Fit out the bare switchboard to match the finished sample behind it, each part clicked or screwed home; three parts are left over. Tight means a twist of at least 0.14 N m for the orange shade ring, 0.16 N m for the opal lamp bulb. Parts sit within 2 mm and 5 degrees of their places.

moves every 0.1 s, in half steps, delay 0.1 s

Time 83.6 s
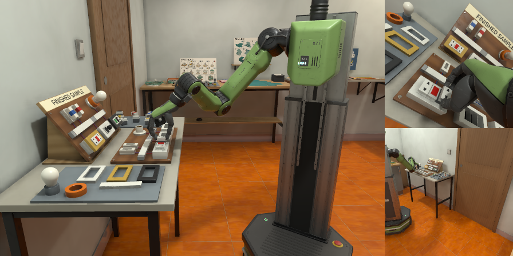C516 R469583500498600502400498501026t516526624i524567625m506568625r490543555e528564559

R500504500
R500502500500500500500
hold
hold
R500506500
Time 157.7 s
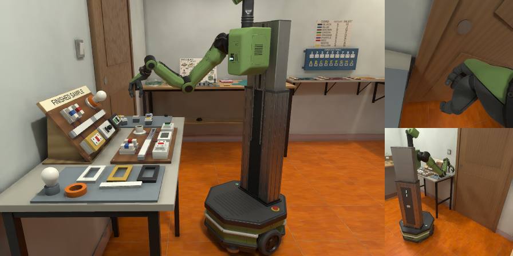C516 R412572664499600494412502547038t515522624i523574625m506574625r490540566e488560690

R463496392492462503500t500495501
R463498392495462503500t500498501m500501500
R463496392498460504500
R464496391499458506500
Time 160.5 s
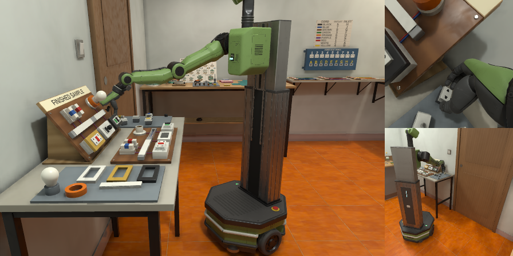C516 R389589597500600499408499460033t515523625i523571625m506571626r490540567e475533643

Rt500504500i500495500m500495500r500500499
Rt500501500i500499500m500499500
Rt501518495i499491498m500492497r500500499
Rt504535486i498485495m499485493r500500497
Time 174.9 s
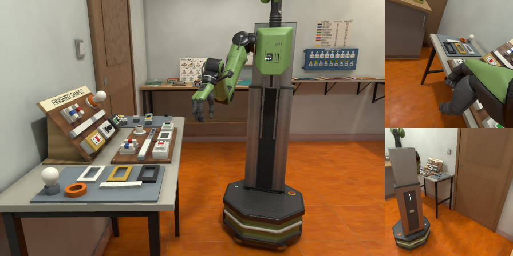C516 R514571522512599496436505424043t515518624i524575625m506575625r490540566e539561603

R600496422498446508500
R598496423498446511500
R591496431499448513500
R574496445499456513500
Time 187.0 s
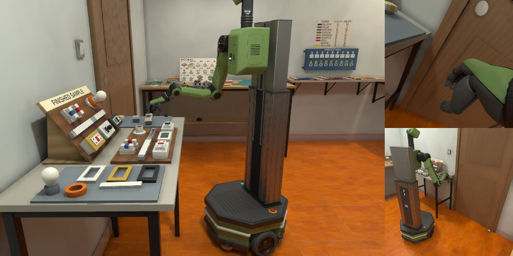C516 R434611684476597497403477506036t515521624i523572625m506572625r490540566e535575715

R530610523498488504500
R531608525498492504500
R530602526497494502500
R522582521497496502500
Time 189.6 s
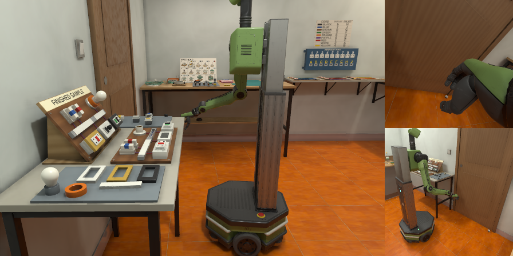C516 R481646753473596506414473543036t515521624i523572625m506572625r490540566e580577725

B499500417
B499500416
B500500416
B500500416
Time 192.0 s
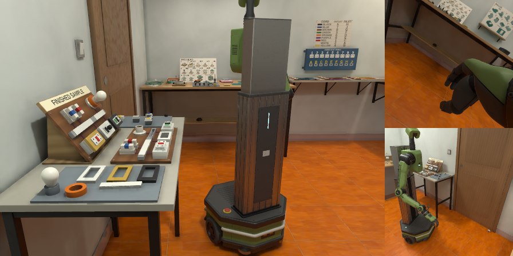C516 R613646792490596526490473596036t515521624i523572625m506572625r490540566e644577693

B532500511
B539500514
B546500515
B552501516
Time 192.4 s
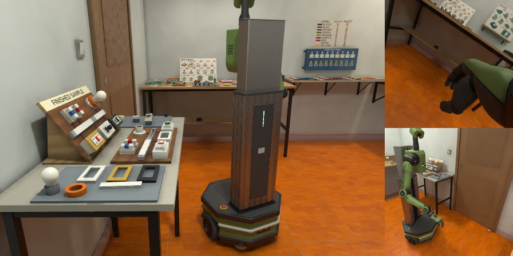C516 R604646805489596526488473595036t515521624i523572625m506572625r490540566e637577707

B557501517
B562501516
B566501517
B568501518
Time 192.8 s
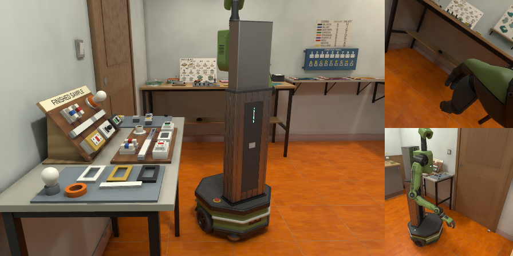C516 R587646828488596525483473595036t515521624i523572625m506572625r490540566e624577731

B569501519
B571501519
B571502519
B569502519
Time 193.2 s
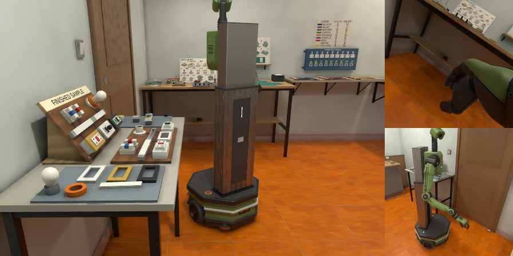C516 R563646855487596524478473594036t515521624i523572625m506572625r490540566e606577761

B567501517
B565501515
B560501515
B555501514
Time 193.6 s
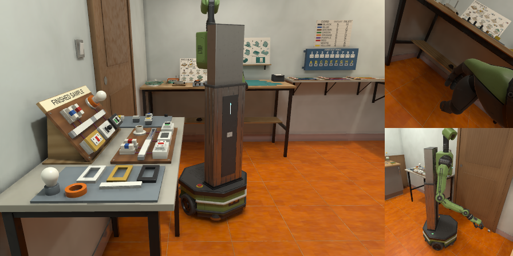C516 R539646881486596524473473592036t515521624i523572625m506572625r490540566e587577789

B550501512
B544501511
B537501509
B530501506
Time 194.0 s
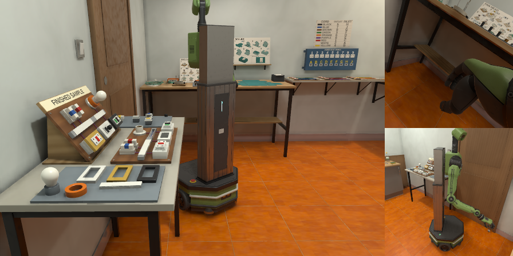C516 R520646899485596523469473591036t515521624i523572625m506572625r490540566e572577809

B522500504
B514500502
B506500502
B501500506
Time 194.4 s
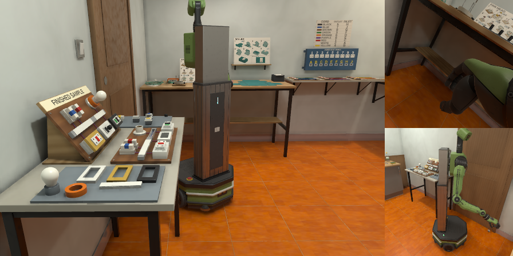C516 R512646907485596523468473591036t515521624i523572625m506572625r490540566e565577818

B500500517
B500500531
R496500501 B500500543
B500500553
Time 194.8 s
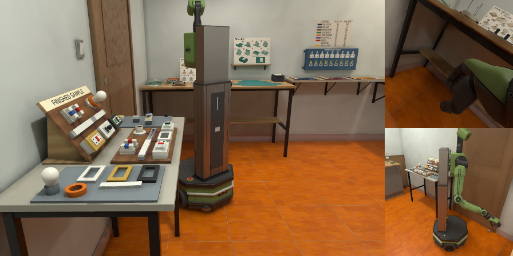C516 R504646907483596522463473589036t515521624i523572625m506572625r490540566e562577821

B500500562
B500500569
R497500499 B500500573
B500500575
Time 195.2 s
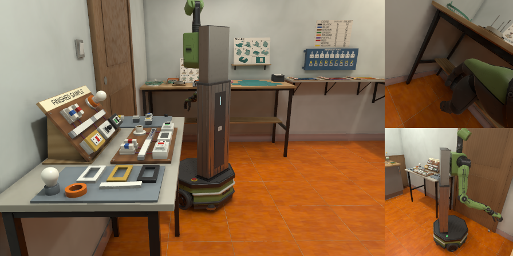C516 R478646903479596519448473581036t515521624i523572625m506572625r490540566e550577828

B500500575
B500500572
B500500567
B500500560
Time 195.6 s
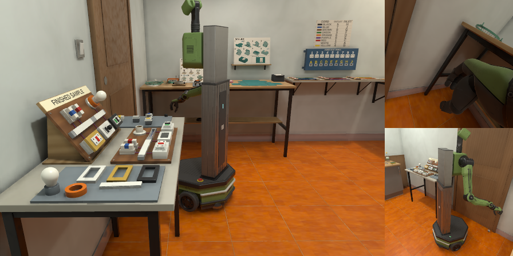C516 R447646891476596513431473567036t515521624i523572625m506572625r490540566e534577834

B500500551
R503500501 B500500540
B500500528
B500500514
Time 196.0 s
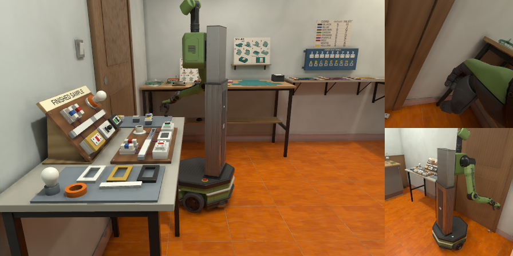C516 R428646879474596509421473555036t515521624i523572625m506572625r490540566e522577837

R503500501
hold
hold
hold
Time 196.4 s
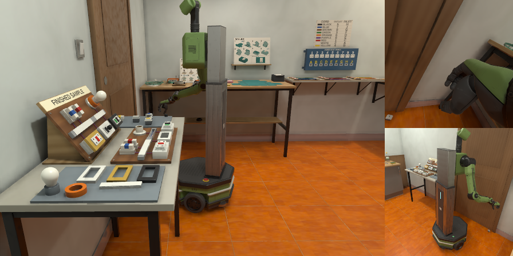C516 R425646877474596509420473553036t515521624i523572625m506572625r490540566e521577837

hold
R500504500
R500510500e500510500
R500516500e500520500
R500524500e503526501
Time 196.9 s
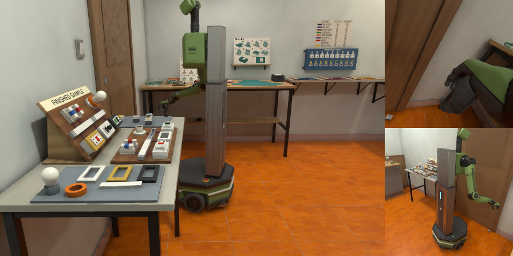C516 R425647877474596509420473553036t515521624i523572625m506572625r490540566e521578837

R500530500e500532500
R499536498e500538500
R499542498e499542498
R499550498e496544498
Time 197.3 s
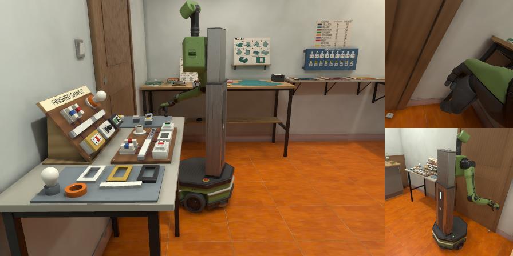C516 R425654877474596509420473553036t515521624i523572625m506572625r490540566e521585837

R500552500e493544497
R500548500e496542498
R500542500e497540499
R500536500e501540502
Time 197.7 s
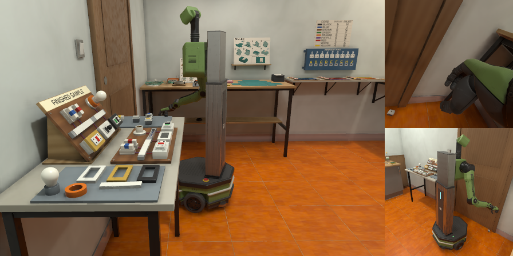C516 R425665877474596509420473553036t515521624i523572625m506572625r490540566e520594837

R500538500e500542500
R500540500e500542500
R500542500e500542500
R499542498e500542500
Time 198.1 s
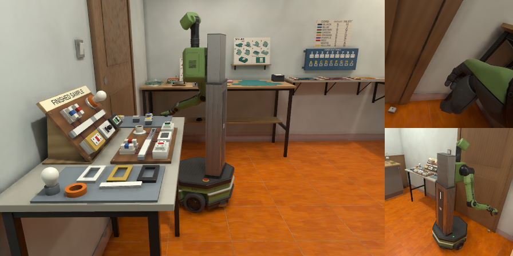C516 R425674877474596509420473553036t515521624i523572625m506572625r490540566e520603837

R500542500e499542498
R500540500e500540500
R500538500e500540500
R500538500e500540500
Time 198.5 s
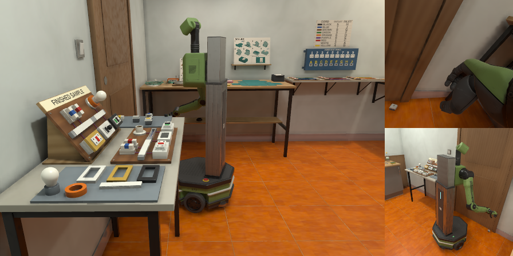C516 R425683877474596509420473553036t515521624i523572625m506572625r490540566e520612837

R500540500e500540500
R500538500e500540500
R500538500e500540500
R500542500e500540500
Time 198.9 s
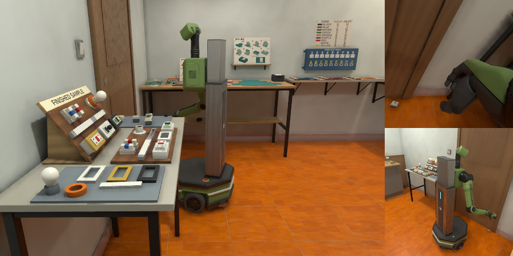C516 R425691877474596509420473553036t515521624i523572625m506572625r490540566e520621837

R500542500e500542500
R499542498e500542500
R500540500e500542500
R500542500e500542500
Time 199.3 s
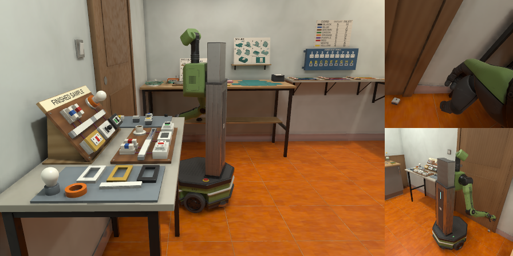C516 R425701877474596509420473553036t515521624i523572625m506572625r490540566e520630837

R500542500e500542500
R500540500e500542500
R500540500e500542500
R500544500e500542500
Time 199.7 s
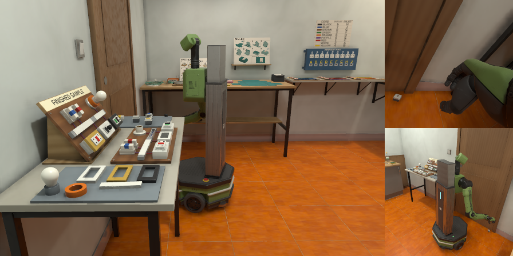C516 R425710877474596509420473553036t515521624i523572625m506572625r490540566e520639837

R502542499e500542500
R500540500e500540500
R500538500e500540500
R500540500e500540500
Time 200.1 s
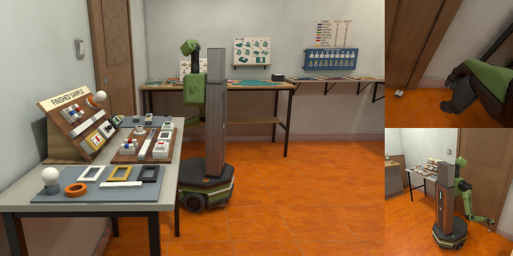C516 R425719877474596509420473553036t515521624i523572625m506572625r490540566e520648837

R500540500e500540500
R500540500e500540500
R500540500e500540500
R500538500e502540499
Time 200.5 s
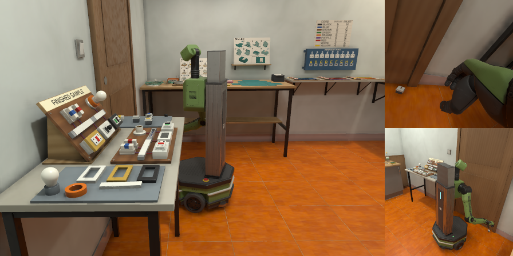C516 R425728877474596509420473553036t515521624i523572625m506572625r490540566e520657837

R500532500e504540502
R500524500e507536503
R500518500e504524502
R500510500e500512500
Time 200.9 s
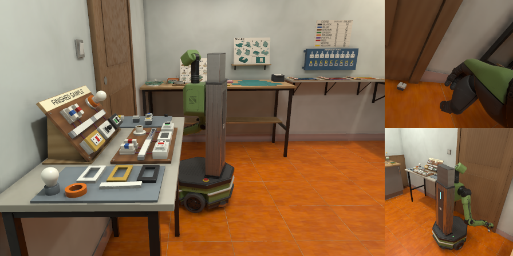C516 R425735877474596509420473553036t515521624i523572625m506572625r490540566e521666837

hold
R502502499
hold
hold
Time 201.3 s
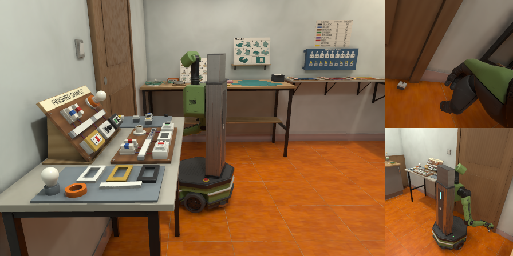C516 R425736877474596509420473553036t515521624i523572625m506572625r490540566e521667837

hold
R500502500
R500508500e499508498
R499520498e500520500
R499532498e500534500
